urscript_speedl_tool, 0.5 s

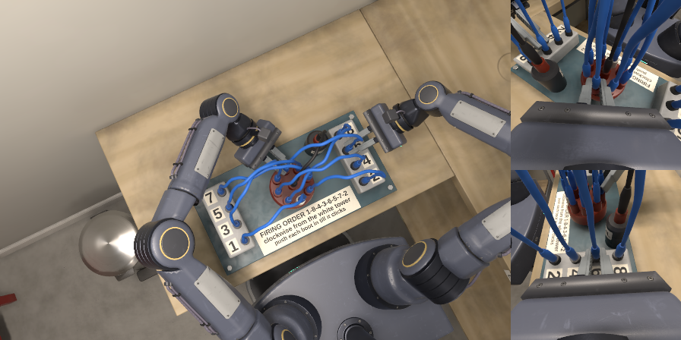R 242 1056 229, -70 62 -35, -45 0 89, 14. L 68 1039 175, 66 60 -45, -56 0 -83, 14. Base. Camera 1138, 0 99 16, 100 0 0

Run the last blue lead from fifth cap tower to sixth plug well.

speedl(in_tool([0.000, -0.001, 0.000, 0.00, 0.00, 0.00]), a=5) # right
rq_move(189) # right
speedl(in_tool([0.001, 0.000, 0.001, -0.01, 0.01, 0.00]), a=5) # left
rq_move(189) # left
set_base([0.000, 0.000, 0.000])
